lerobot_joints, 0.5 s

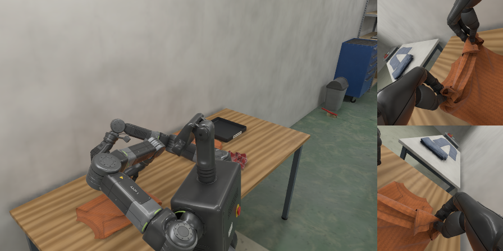R joints 81 34 -53 74 92 -80 -34, 593 -153 187, 3 6 -100, 37 92 7, 2, tips 14 33 124, 21 49 125, 4 50 127, -13 48 122, -28 49 109. L joints 117 -10 -98 92 83 -108 134, 408 -96 188, 5 4 -100, -80 -60 -6, 0, tips 16 -37 124, 22 -51 126, 6 -49 126, -13 -47 122, -28 -49 109. Torso joints 240. Base. Camera -215 795 992, 33 -84 -43, -93 -37 2
{"right_j1.pos": 81.3, "right_j2.pos": 34.2, "right_j3.pos": -53.0, "right_j4.pos": 73.7, "right_j5.pos": 92.4, "right_j6.pos": -79.6, "right_j7.pos": -34.0, "right_grip.pos": 2, "right_thumb_x.pos": 14.2, "right_thumb_y.pos": 32.9, "right_thumb_z.pos": 124.5, "right_index_x.pos": 21.3, "right_index_y.pos": 49.0, "right_index_z.pos": 125.2, "right_middle_x.pos": 3.7, "right_middle_y.pos": 50.4, "right_middle_z.pos": 126.8, "right_ring_x.pos": -12.7, "right_ring_y.pos": 47.5, "right_ring_z.pos": 121.9, "right_little_x.pos": -27.9, "right_little_y.pos": 49.3, "right_little_z.pos": 109.4, "left_j1.pos": 116.8, "left_j2.pos": -10.4, "left_j3.pos": -97.6, "left_j4.pos": 92.4, "left_j5.pos": 82.8, "left_j6.pos": -107.7, "left_j7.pos": 134.4, "left_grip.pos": 0, "left_thumb_x.pos": 15.6, "left_thumb_y.pos": -37.4, "left_thumb_z.pos": 124.3, "left_index_x.pos": 21.8, "left_index_y.pos": -51.0, "left_index_z.pos": 125.9, "left_middle_x.pos": 6.4, "left_middle_y.pos": -49.4, "left_middle_z.pos": 126.4, "left_ring_x.pos": -12.8, "left_ring_y.pos": -47.0, "left_ring_z.pos": 121.5, "left_little_x.pos": -27.8, "left_little_y.pos": -48.7, "left_little_z.pos": 109.3, "t1.pos": 240.1, "forward.pos": 0.0, "left.pos": 0.0, "turn_left.pos": 0.0}

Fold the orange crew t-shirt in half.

{"right_j1.pos": 80.4, "right_j2.pos": 31.7, "right_j3.pos": -54.6, "right_j4.pos": 72.2, "right_j5.pos": 89.9, "right_j6.pos": -77.9, "right_j7.pos": -33.2, "right_grip.pos": 0, "right_thumb_x.pos": 20.4, "right_thumb_y.pos": 73.8, "right_thumb_z.pos": 103.9, "right_index_x.pos": 18.3, "right_index_y.pos": 26.6, "right_index_z.pos": 113.8, "right_middle_x.pos": 5.4, "right_middle_y.pos": 36.5, "right_middle_z.pos": 118.6, "right_ring_x.pos": -12.6, "right_ring_y.pos": 47.7, "right_ring_z.pos": 121.7, "right_little_x.pos": -27.5, "right_little_y.pos": 49.9, "right_little_z.pos": 109.4, "left_j1.pos": 114.1, "left_j2.pos": -7.2, "left_j3.pos": -99.1, "left_j4.pos": 95.5, "left_j5.pos": 80.6, "left_j6.pos": -105.9, "left_j7.pos": 135.0, "left_grip.pos": 0, "left_thumb_x.pos": 20.5, "left_thumb_y.pos": -76.6, "left_thumb_z.pos": 103.3, "left_index_x.pos": 18.4, "left_index_y.pos": -27.2, "left_index_z.pos": 114.2, "left_middle_x.pos": 4.8, "left_middle_y.pos": -36.8, "left_middle_z.pos": 119.2, "left_ring_x.pos": -12.7, "left_ring_y.pos": -46.9, "left_ring_z.pos": 121.1, "left_little_x.pos": -27.7, "left_little_y.pos": -48.7, "left_little_z.pos": 109.3, "t1.pos": 240.0, "forward.pos": 0.0, "left.pos": -0.1, "turn_left.pos": 0.0}
